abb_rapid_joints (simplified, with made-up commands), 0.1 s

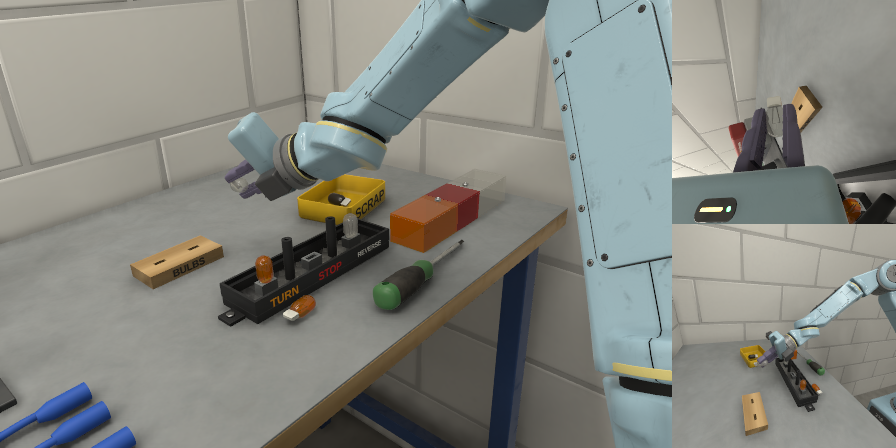R joints 53 33 35 106 -73 -23 -61, 655 -185 96, 86 20 -48, -36 -44 -82, 18. Torso joints 344. Camera 87 220 352, 64 -65 -42, -73 -69 -5
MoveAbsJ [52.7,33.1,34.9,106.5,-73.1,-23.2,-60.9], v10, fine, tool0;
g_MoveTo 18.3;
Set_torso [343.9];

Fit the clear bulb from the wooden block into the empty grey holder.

MoveAbsJ [53.4,29.9,35.9,110.3,-63.6,-18.1,-55.1], v200, fine, tool0;
g_MoveTo 9.6;
